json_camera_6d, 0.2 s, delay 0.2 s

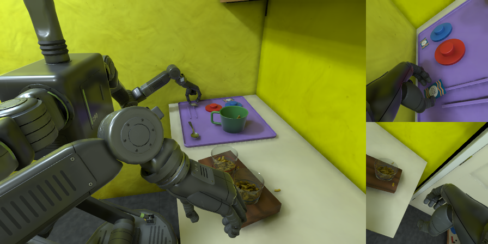R 49 170 366, 7 86 50, 100 -7 -2, 40, tips 15 19 124, 21 75 125, 5 74 125, -12 74 122, -27 77 109. L 64 -129 1230, 8 86 50, -93 24 -27, 32, tips 15 -24 124, 24 -70 126, 6 -71 125, -10 -40 66, -22 -39 59. Base. Camera 541, -8 -86 -50
{"right": {"position": [0.049, 0.170, 0.366], "rotation": [-0.017, -0.499, 0.866, 0.997, -0.070, -0.021], "gripper": 0.040, "thumb": [0.015, 0.019, 0.124], "index": [0.021, 0.075, 0.125], "middle": [0.005, 0.074, 0.125], "ring": [-0.012, 0.074, 0.122], "little": [-0.027, 0.077, 0.109]}, "left": {"position": [0.064, -0.129, 1.230], "rotation": [0.353, 0.441, -0.825, -0.932, 0.240, -0.271], "gripper": 0.032, "thumb": [0.015, -0.024, 0.124], "index": [0.024, -0.070, 0.126], "middle": [0.006, -0.071, 0.125], "ring": [-0.010, -0.040, 0.066], "little": [-0.022, -0.039, 0.059]}, "base": [0.000, 0.000, 0.000]}

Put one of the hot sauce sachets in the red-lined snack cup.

{"right": {"position": [0.049, 0.170, 0.366], "rotation": [-0.017, -0.500, 0.866, 0.997, -0.070, -0.021], "gripper": 0.040, "thumb": [0.015, 0.019, 0.124], "index": [0.021, 0.075, 0.125], "middle": [0.005, 0.074, 0.125], "ring": [-0.012, 0.074, 0.122], "little": [-0.027, 0.077, 0.109]}, "left": {"position": [0.065, -0.120, 1.236], "rotation": [0.354, 0.442, -0.824, -0.932, 0.240, -0.271], "gripper": 0.032, "thumb": [0.015, -0.023, 0.124], "index": [0.024, -0.071, 0.126], "middle": [0.006, -0.071, 0.125], "ring": [-0.010, -0.041, 0.066], "little": [-0.022, -0.039, 0.060]}, "base": [0.000, 0.000, 0.000]}
